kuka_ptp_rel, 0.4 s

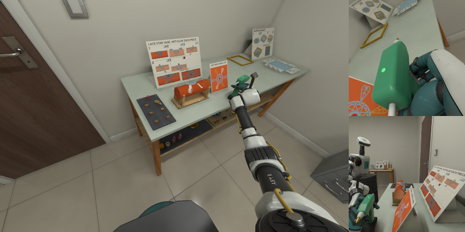R joints 40 44 63 0 -35 118, 647 -681 94, 93 -2 -38, -4 -100 -4, 48, tips 15 12 124, 21 74 126, 4 76 125, -13 76 122, -28 72 109. Torso joints 193. Base. Camera 165 -35 502, 62 -27 -74, -34 -94 6

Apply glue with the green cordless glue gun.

PTP_REL {A1 -0.10, A2 0.08, A3 0.09, A4 0.05, A5 -0.01, A6 0.06}
GRIP(80.0)
SET_thumb({thumb_x 1.0, thumb_y -15.0, thumb_z -0.5})
SET_index({index_x 0.0, index_y 17.0, index_z 0.0})
SET_middle({middle_x 0.0, middle_y 15.2, middle_z -0.4})
SET_ring({ring_x 0.0, ring_y 15.8, ring_z 0.0})
SET_little({little_x 0.4, little_y 19.6, little_z -1.0})
